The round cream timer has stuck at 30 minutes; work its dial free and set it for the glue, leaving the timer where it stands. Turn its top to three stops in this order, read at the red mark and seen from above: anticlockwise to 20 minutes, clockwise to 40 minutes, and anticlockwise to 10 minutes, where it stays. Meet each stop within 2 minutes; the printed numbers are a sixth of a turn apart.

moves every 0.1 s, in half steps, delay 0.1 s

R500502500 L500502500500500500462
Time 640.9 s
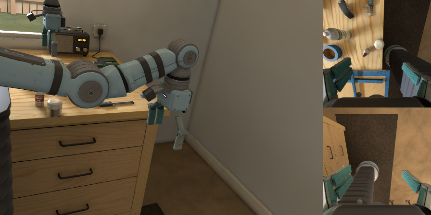C525 R520598428500600500546500411120e470560402 L407590543500600500546500411120e361500524

L508512496500484500500
L523528493500456500500
R500502500 L530542492500440500500
L525552493500436500500
L514540496501452498500
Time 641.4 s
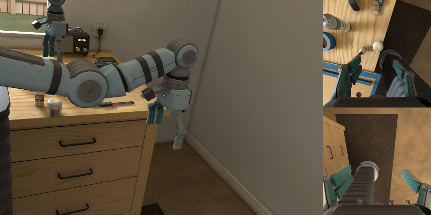C525 R520598428500600500546500411120e470560402 L412598541499600500577501436082e372501523

L504518499
hold
hold
hold
L501502498500500500500
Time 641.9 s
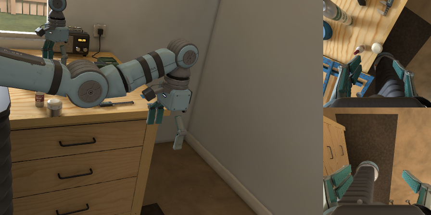C525 R520597428500600500546500411120e470560402 L412600541500600500582500443082e373502524

R503504499 L503504499
R503512499e502502501 L502512501e496504499
R500524500e502516501 L500524500e494516498
R498536499e502532501 L498536499e494530498
R498546499e500540500 L498548499e496540499
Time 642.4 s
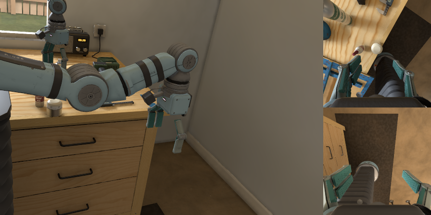C525 R520602428500600500546500411120e470564402 L413604541500600500582500443082e373506524

R500554500e500542500 L500554500e500544500
R502550501e502540501 L502548501e498540499
R502544501e502538501 L502542501e494536498
R500542500e502536501 L501542498e494536498
R498542499e502538501 L499544497e494538498
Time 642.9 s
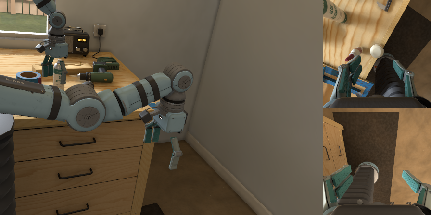C525 R520616428500600500546500411120e470577401 L413618541500600500582500443082e374519524

R498542499e502536501 L500542500e494536498
R500542500e502536501 L500542500e496536499
R500544500e502536501 L500544500e496536499
R500542500e502536501 L500542500e494536498
R500538500e502532501 L500538500e492534498
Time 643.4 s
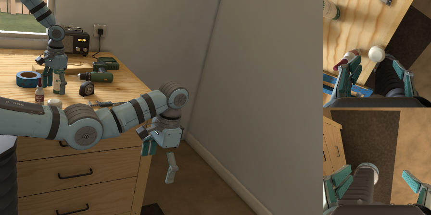C525 R520627428500600500546500411120e469589401 L413629541500600500582500443082e374530524

R500528500e504526501 L500528500e489528496
R500514500 L499514497e491514495
L499506497
hold
hold
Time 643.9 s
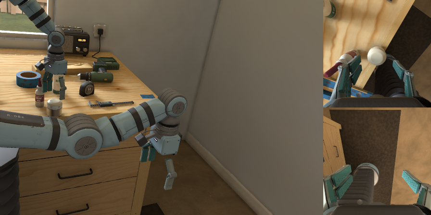C525 R520630428500600500546500411120e470593402 L413632541500600500582500443082e372535523

hold
L501522503500500500496
L501540503
L501546503
L501540503500500500496
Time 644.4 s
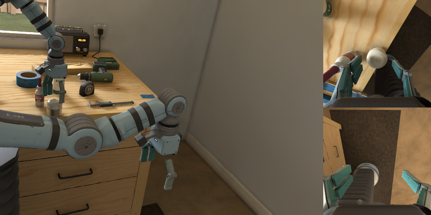C525 R520630428500600500546500411120e470593402 L413638541500600500582500443078e375537524

L500530500
L501520498
hold
hold
hold
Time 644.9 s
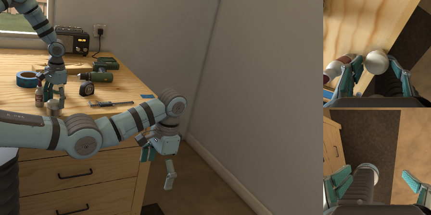C525 R520630428500600500546500411120e470593402 L413643542500600500582500443074e378540525

L500502500500498500482
hold
hold
hold
hold
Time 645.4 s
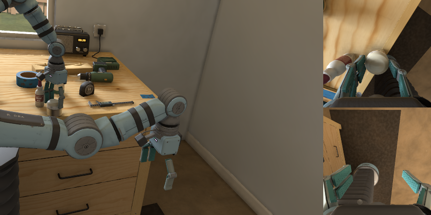C525 R520630428500600500546500411120e470593402 L413643542500600500583500444060e378540525

L500504500500502500493
L500504500500502500504
hold
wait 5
L500510500
L500514500
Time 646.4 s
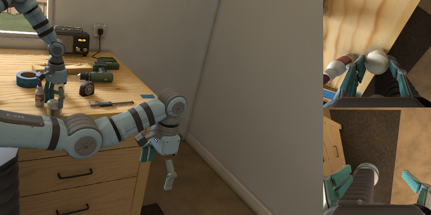C525 R520630428500600500546500411120e470593402 L413643542500600500582500443060e378540525

L500516500
L500518500
R501504503
L500520500500496500500
L500520500498480499500
L500520500498460499500
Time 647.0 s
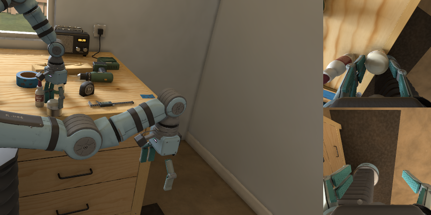C525 R520630428500600500546500411120e470593402 L413643542500600501584500446060e379541525

L500520500498436499500
L500520500498418499500
L498520499498410499500
L498520499498412499500
L498520499498428499500
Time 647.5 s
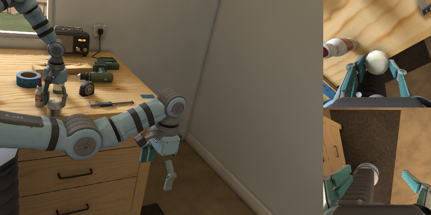C525 R520630428500600500546500411120e470593402 L413643542500600501599500511060e379540525

L498520499496448499500
L498520499496472499500
L498518499498490499500
hold
hold
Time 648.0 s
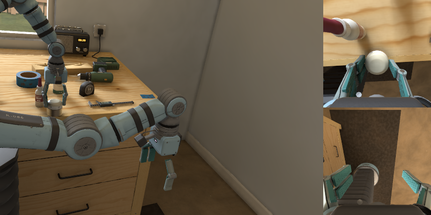C525 R520630428500600500546500411120e470593402 L413643542500600500591500541060e379541525

hold
L498520499498512499500
L498520499498526499500
L498520499498542499500
L498520499498558499500
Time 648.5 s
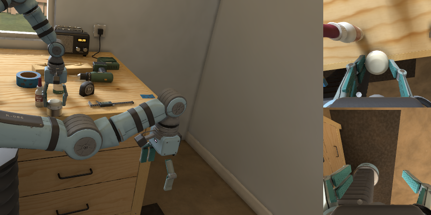C525 R520630428500600500546500411120e470593402 L413643542500600501597500524060e378541525

L498520499498576499500
L498520499500588500500
L498520499500594500500
L498520499497594501500
L500520500497594501500
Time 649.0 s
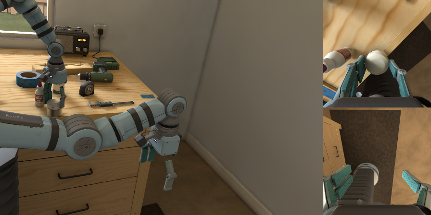C525 R520630428500600500546500411120e470593402 L413643541501600501589500455060e378541525

L500520500499594502500
L500520500499596502500
L500520500499594502500
L500520500499580502500
L500520500499568502500
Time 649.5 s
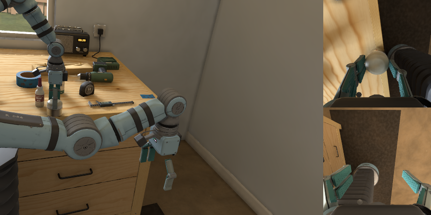C525 R520630428500600500546500411120e470593402 L413643542501600500518500402060e378541525

L500520500499550502500
L500520500499536502500
L500520500499520502500
hold
hold
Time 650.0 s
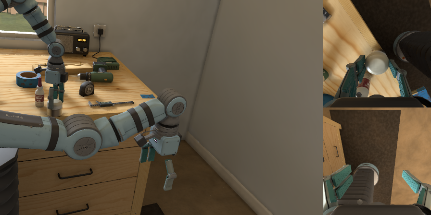C525 R520630428500600500546500411120e470593402 L413643542500600500490500400060e378541525

hold
L500520500500488500500
L500520500498474499500
L500520500498456499500
L500520500498442499500
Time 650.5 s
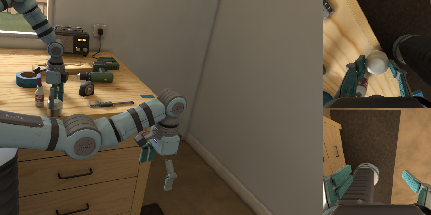C525 R520630428500600500546500411120e470593402 L413643542500600501504501400060e378541525

L500520500497426501500
L500520500497412501500
L500520500498408499500
L500520500498406499500
L500520500498408499500
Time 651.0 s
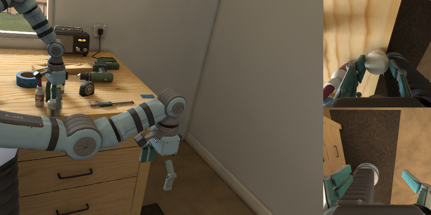C525 R520630428500600500546500411120e470593402 L413643541500600501571501430060e379541525

L500520500498406499500
L500522500496408499500
L500520500496406499500
L500520500498406499500
L498520499498404499500
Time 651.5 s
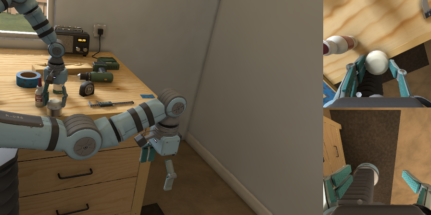C525 R520630428500600500546500411120e470593402 L413643541500600501600500510060e379541525

L498520499499406497500
L498520499499406497500
L498520499498408499500
L498520499498410499500
L498520499498418499500
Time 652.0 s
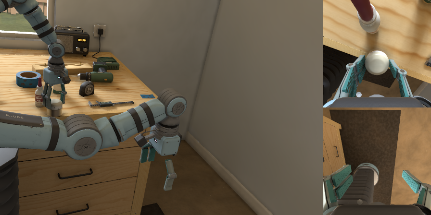C525 R520630428500600500546500411120e470593402 L413643542500600501550499587060e379541525

L498520499498432499500
L498520499498448499500
L498520499498464499500
L498520499498480499500
hold
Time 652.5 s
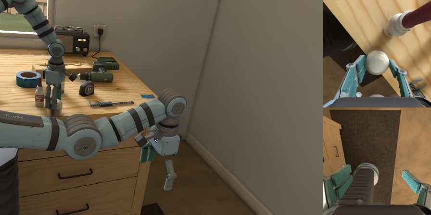C525 R520630428500600500546500411120e470593402 L413643542500600501510499600060e379541525

hold
L498510499
L498502499497500501515
hold
L498502499
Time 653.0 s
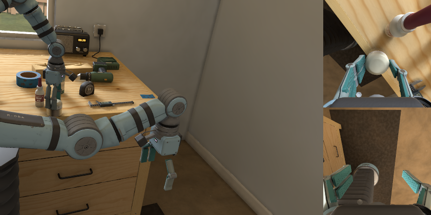C525 R520630428500600500546500411120e470593402 L413643542500600500509500600074e378541525

L499500497
L501496498
L500482500
L500464500
L501438498
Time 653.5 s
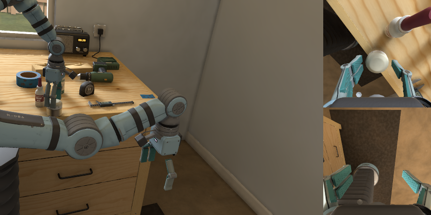C525 R520630428500600500546500411120e470593402 L413640542500600500509500600076e377539525

L499420496
L497412491
L493414481500500500500
L487430460
L482448444
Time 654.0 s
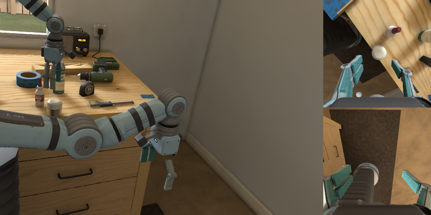C525 R520630428500600500546500411120e470593402 L411616537501600501509499600076e364526519

L482470444
L485490453
L492500472
hold
L498504499
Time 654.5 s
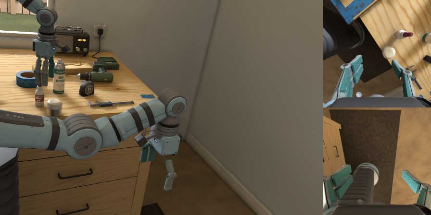C525 R520630428500600500546500411120e470593402 L409611527500600501509499600076e360521515

hold
hold
hold
hold
hold
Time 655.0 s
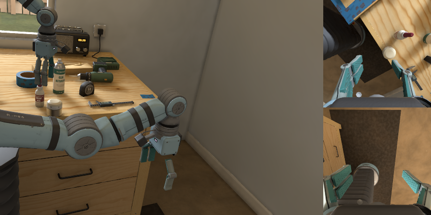C525 R520630428500600500546500411120e470593402 L408612527500600500509500600076e360522515

hold
hold
hold
hold
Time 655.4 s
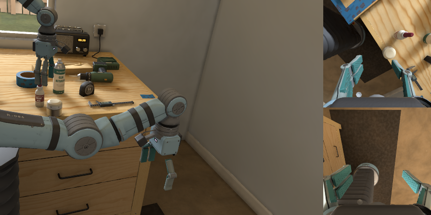C525 R520630428500600500546500411120e470593402 L408612527500600500509500600076e360522515

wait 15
L500502500
done
